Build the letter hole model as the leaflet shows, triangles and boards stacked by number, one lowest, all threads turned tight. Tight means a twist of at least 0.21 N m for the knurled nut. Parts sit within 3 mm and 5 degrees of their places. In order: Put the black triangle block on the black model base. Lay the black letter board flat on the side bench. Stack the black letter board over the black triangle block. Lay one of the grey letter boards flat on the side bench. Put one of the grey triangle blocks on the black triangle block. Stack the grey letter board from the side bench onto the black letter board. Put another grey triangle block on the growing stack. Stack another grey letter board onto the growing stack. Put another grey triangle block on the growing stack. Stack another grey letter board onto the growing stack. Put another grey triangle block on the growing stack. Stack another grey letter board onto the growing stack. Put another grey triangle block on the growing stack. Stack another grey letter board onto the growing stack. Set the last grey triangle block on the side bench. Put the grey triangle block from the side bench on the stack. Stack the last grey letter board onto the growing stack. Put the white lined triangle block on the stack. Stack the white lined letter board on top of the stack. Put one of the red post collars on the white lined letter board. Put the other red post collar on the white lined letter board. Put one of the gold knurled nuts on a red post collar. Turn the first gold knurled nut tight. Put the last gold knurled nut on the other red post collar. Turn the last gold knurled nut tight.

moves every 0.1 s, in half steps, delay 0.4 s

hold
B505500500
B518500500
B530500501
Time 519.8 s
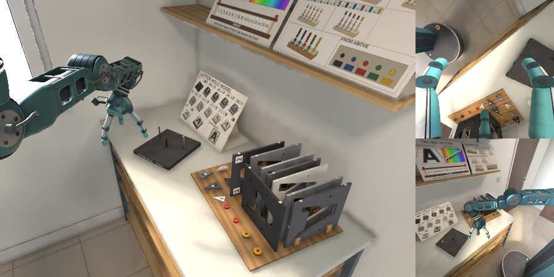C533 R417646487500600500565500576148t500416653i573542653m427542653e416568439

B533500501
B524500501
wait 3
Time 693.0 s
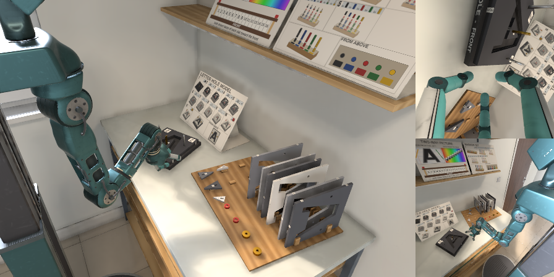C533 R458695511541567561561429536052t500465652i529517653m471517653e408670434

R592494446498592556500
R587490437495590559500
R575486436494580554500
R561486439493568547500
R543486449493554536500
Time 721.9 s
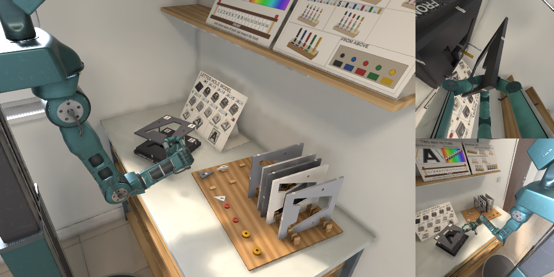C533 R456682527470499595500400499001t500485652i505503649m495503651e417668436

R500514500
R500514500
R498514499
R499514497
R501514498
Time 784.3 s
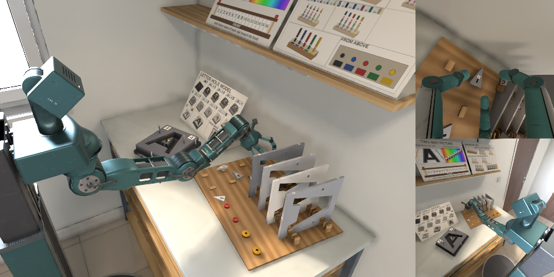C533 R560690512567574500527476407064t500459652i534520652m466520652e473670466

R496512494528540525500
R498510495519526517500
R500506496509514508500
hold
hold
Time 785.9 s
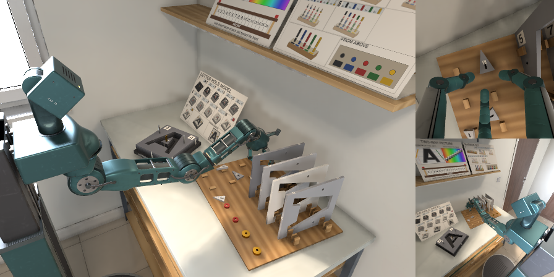C533 R557694508533594507463520409044t500469652i534520652m483510652e476668461

R514532502500492500500
R518538503497492501500
R518536503497492501500
R514534502
R509532499501498498500
R506528501
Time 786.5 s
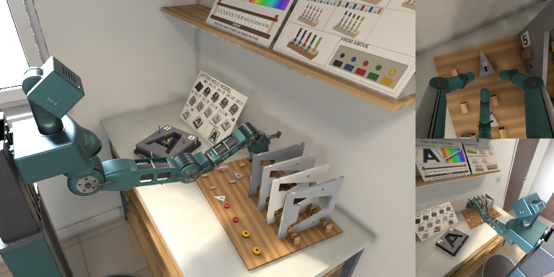C533 R559699508532594508466519408043t500469652i534520652m483510652e476668461

R504524502
R502512501
hold
Rm498501502
Rm496502502
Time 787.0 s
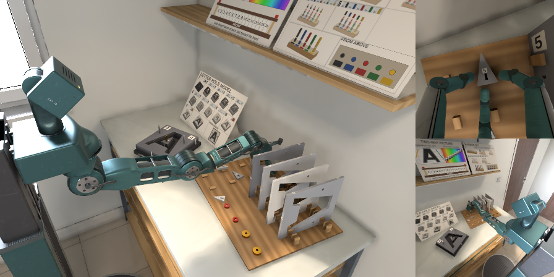C533 R562707508532594508469519407043t500469652i534520652m483510652e478664460

Rm495503503
Rt500504500i495497500m497502502
Rt500505502i496498501m504498500
Rt500505502i496498501m504498500
Rt500505502i496497501
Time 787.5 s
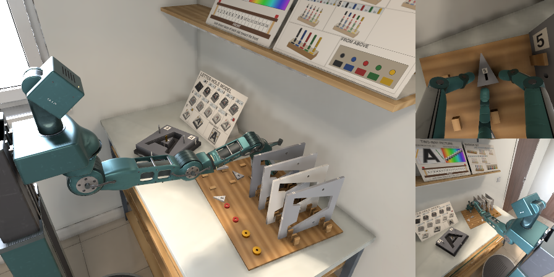C533 R562708508533594508469519407042t500469652i534520652m485509652e478664460

Rt500507500i495497500m502499500
Rt500509499i494497500m502499501
Rt500510498i494496499
Rt500510497m502499500
Rt500511497i493496499m502499500
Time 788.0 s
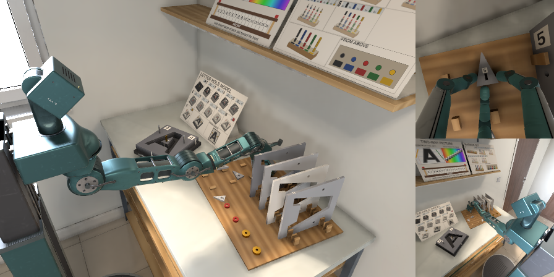C533 R562708508532594508469519407031t500476654i528516653m489507651e478664460

Rt500512496m503498500
Rt500513495i492495498
Rt500515493
hold
hold
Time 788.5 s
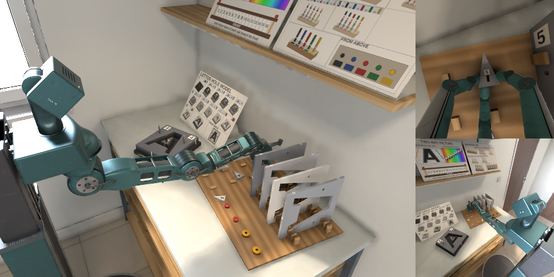C533 R562708508532594508469519407026t500482654i529517655m490506652e478664460

R502494501
R500484500
R496472500t500499500
R490466498
R488464497t500498500
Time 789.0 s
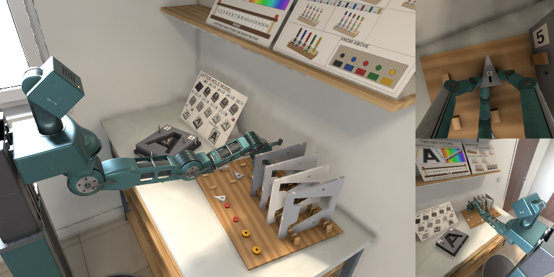C533 R562708508533594508469519407025t500486653i531518655m490506653e478664460

R490468498t500502499
R494480499t500506498
Rt500510497
hold
hold
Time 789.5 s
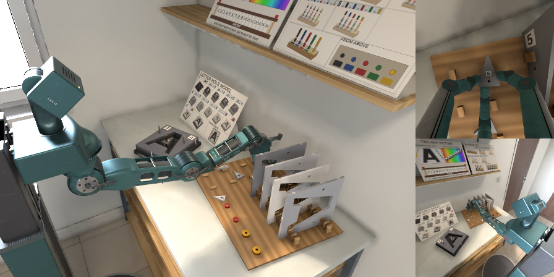C533 R560700508533594508469519407026t500482654i529517655m490506654e477665460

Rt500504498
Rt500506497
R500498500t500508495
R500490500t500511494e500488500
R500478500t500513493e500476500
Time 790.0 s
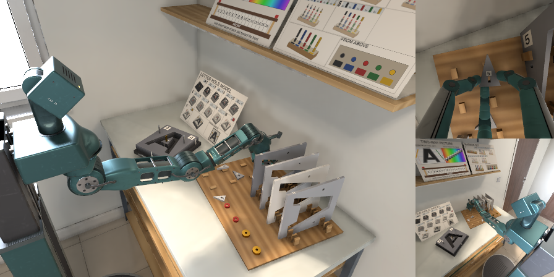C533 R559698508532594508469519407025t500484654i529517655m490506654e477665461

R500468500t500514494m503499499e500466500
R498460499e500460500
R500450500e500452500
R500442500e502448501
R500448500e502452501
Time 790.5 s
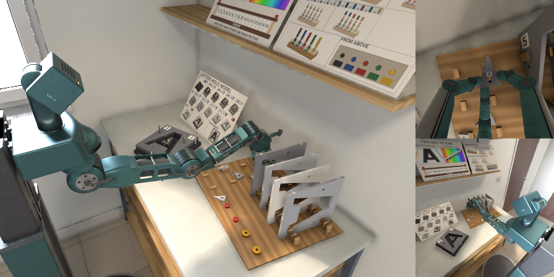C533 R559695508532594508469519407025t500486652i530517655m489506654e477663461

R500456500e500456500
R500456500e500456500
R500458500e500458500
R498458499e500458500
R498458499e500458500
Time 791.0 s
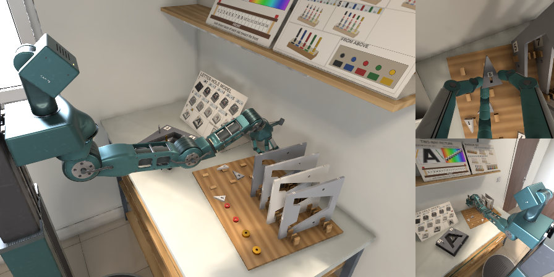C533 R559682508532594508469519407025t500488651i532518655m488507655e477650461

R500456500e500454500
R500454500e500454500
R500452500e500452500
R500452500e500452500
R500456500e500454500
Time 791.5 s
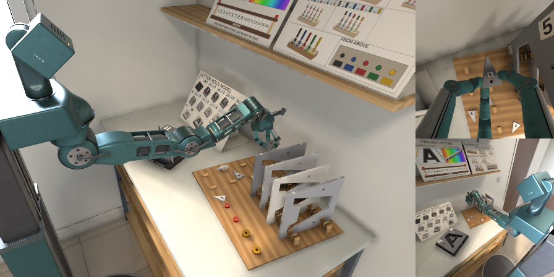C533 R559669508532594508469519407025t500488651i532518655m488507655e477636461

R500456500e500454500
R500454500e500454500
R500458500e500456500
R500466500e498460499
R500478500e498472499
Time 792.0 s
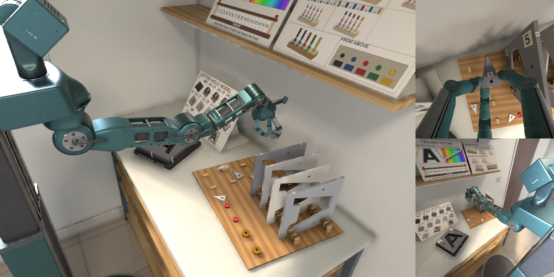C533 R559656508532594508469519407025t500488651i532518655m488507655e477624461

R500490500
hold
hold
hold
hold
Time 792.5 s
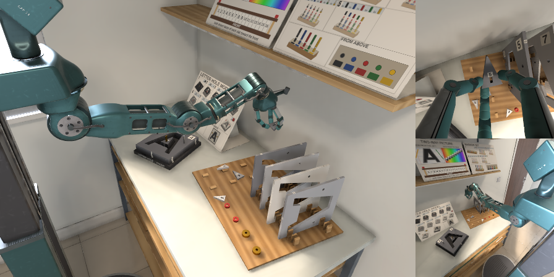C533 R559649508532594508469519407025t500488651i532518655m488507655e477615461

R481506514499496502500
R460518533497492503500
R436534553495486507500
R417540567494482508500
R403542570493482506500
R398540567493482506500
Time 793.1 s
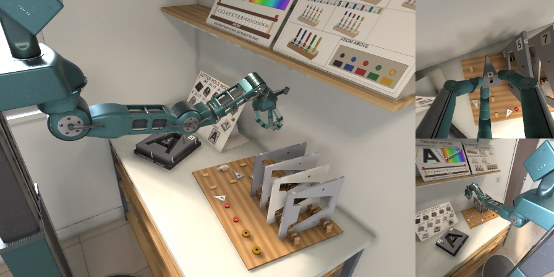C533 R557650510531595508470518406025t500488651i532518655m488507655e475618462

R395538562495482507500
R393536559496480505500
R390536553497480503500
R389534553497482501500
R388532550497482501500
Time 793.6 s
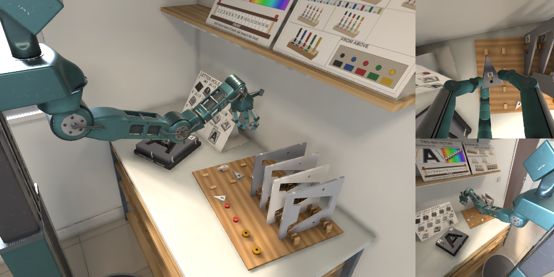C533 R535659525526596507483512402025t500488651i532518655m488507655e466630469

R383530546499480502500
R383528540500480500500
R380526536500480500500
R379524534503480499500
R379522529504480500500
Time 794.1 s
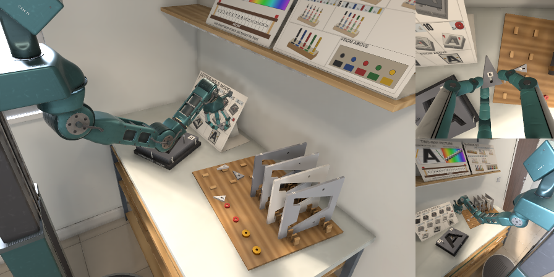C533 R502670541522597509503508400025t500488651i532518655m488507655e447647476

R377522524504478500500
R378518520506478501500
R392514515506482501500
R407510509506484501500
R430508505504488500500
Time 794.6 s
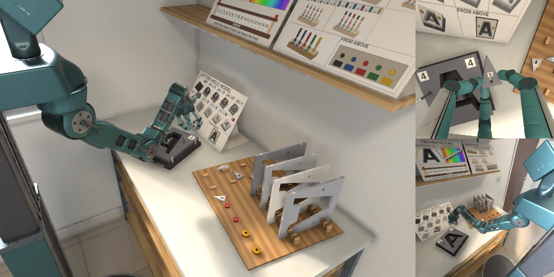C533 R469676549521597515521511403025t500488651i532518655m488507655e430659476

R451504503504490502500
R476502501
hold
hold
hold
